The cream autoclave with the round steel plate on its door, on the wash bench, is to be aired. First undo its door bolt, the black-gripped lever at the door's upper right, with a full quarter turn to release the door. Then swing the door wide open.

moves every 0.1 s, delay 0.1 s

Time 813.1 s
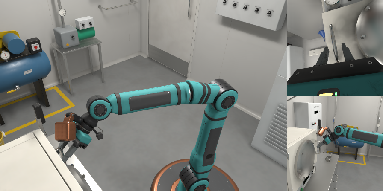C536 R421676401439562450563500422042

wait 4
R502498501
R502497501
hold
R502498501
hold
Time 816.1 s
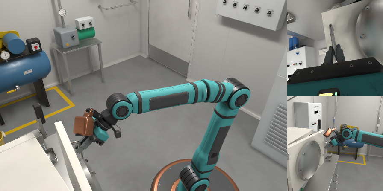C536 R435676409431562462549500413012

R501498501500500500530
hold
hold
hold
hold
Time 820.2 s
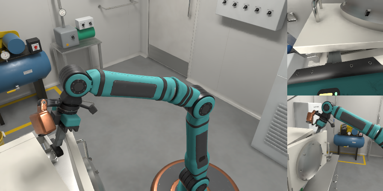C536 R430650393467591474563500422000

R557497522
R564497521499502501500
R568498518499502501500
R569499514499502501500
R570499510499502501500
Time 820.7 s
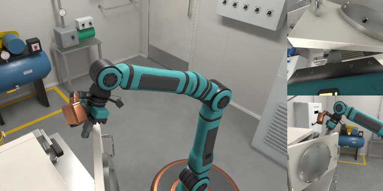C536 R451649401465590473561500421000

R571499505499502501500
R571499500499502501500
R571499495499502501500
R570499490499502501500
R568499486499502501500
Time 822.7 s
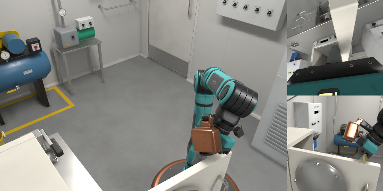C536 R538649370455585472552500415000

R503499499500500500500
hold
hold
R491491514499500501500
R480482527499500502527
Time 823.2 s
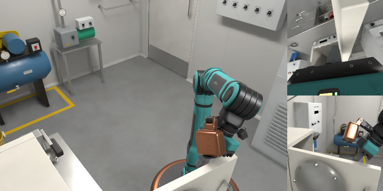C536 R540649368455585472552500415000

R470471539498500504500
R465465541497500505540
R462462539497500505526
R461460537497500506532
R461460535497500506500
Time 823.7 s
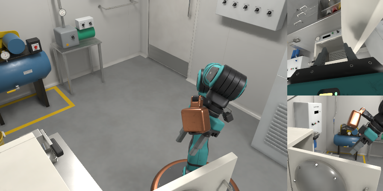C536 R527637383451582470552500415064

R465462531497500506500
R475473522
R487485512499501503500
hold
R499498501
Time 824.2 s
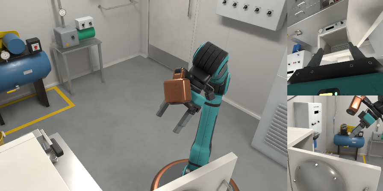C536 R516626392447578467552500415080

hold
hold
hold
hold
hold
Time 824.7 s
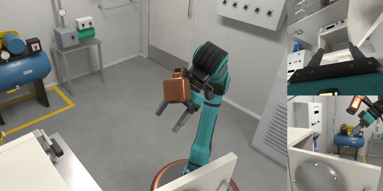C536 R516626392446578468552500414080

hold
hold
hold
hold
hold
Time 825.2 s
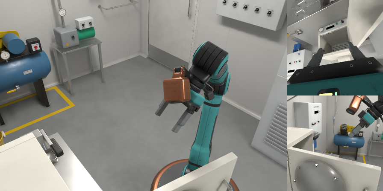C536 R516626392446578468552500414080

done
